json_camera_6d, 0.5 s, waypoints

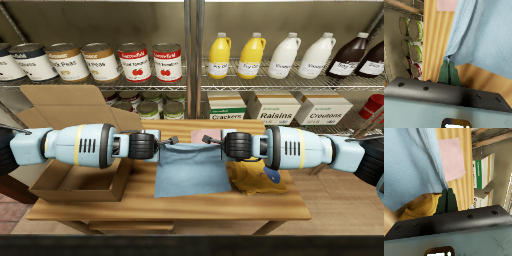R 131 71 627, 0 11 99, 0 -99 11, 2. L -141 74 628, 1 11 99, -1 99 -11, 2. Base. Head 0 44. Camera 1438, 0 -72 -69
{"right": {"position": [0.131, 0.071, 0.627], "rotation": [-1.000, -0.003, -0.003, 0.003, -0.994, 0.107], "gripper": 0.002}, "left": {"position": [-0.141, 0.074, 0.628], "rotation": [1.000, 0.011, -0.010, -0.012, 0.994, -0.107], "gripper": 0.002}, "base": [0.000, 0.000, 0.000], "head": [0.001, 0.768]}

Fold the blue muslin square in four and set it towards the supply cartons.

{"right": {"position": [0.133, 0.090, 0.624], "rotation": [-1.000, 0.011, -0.019, -0.014, -0.986, 0.166], "gripper": 0.000}, "left": {"position": [-0.139, 0.098, 0.618], "rotation": [1.000, -0.008, 0.009, 0.009, 0.987, -0.162], "gripper": 0.004}, "base": [-0.001, 0.000, 0.000], "head": [0.001, 0.767]}
